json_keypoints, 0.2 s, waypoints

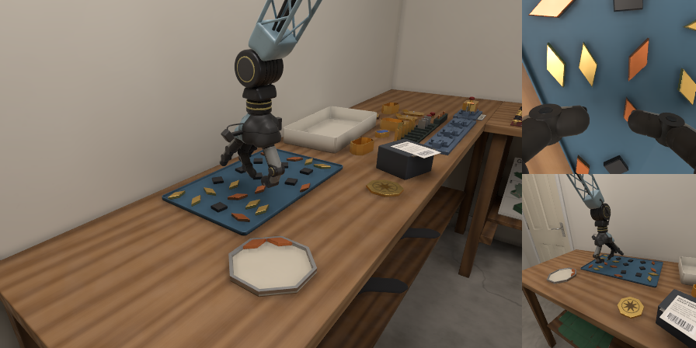R 774 -83 58, 3 -2 -100, 80 -60 3, 35, tips 0 -30 158, 30 124 157, 0 28 160, -30 122 159. Camera 515 715 445, 28 -87 -41, -96 -30 -2
{"arm": {"points": [770.7, -81.0, 177.8, 752.2, -67.0, 56.9, 795.7, -100.0, 58.8], "thumb": [0.0, -30.2, 158.0], "index": [30.3, 124.1, 157.0], "middle": [0.0, 27.8, 160.0], "ring": [-30.3, 122.3, 159.2]}}

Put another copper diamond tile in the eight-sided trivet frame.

{"arm": {"points": [778.8, -111.8, 166.7, 761.3, -97.6, 45.7, 803.2, -132.2, 47.8], "thumb": [0.0, -30.0, 158.1], "index": [30.3, 123.6, 157.6], "middle": [0.0, 27.4, 159.9], "ring": [-30.3, 125.5, 156.1]}}
